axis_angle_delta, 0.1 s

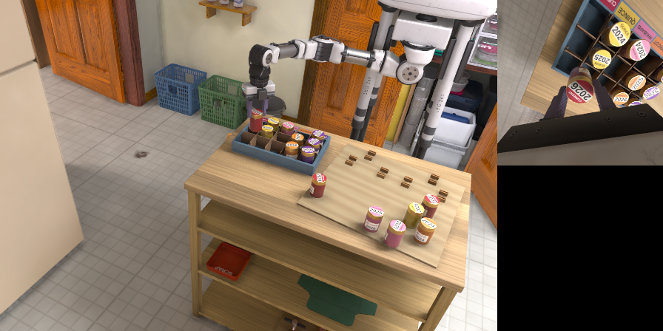R 671 -460 1016, 0 1 -100, -72 69 0, 47. Base. Camera 1907 52 1783, -73 -31 -60, -43 90 6

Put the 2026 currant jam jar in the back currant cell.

position: 0.4 -3.1 -2.0; rotation: -0.95 -0.32 0.07 0.5; gripper: 3.7
